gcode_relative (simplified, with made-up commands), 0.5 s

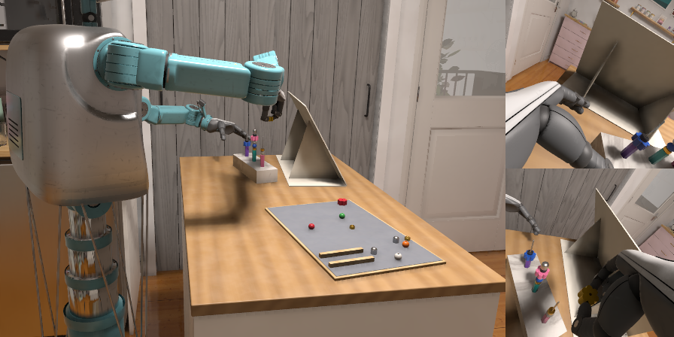R 585 -73 203, -5 16 -98, 95 32 0, 11, tips 17 28 107, 18 64 108, 7 44 65. L 635 193 95, -8 -92 -37, -99 4 12, 96, tips 15 12 123, 21 -106 124, 4 -106 125. Base. Camera -360 -1256 463, 57 77 -27, 81 -59 2

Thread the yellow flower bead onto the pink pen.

T1 G91 G1 X2.4 Y8.1 Z-42.1 A-0.1 B-0.2 C4.3 S0.0
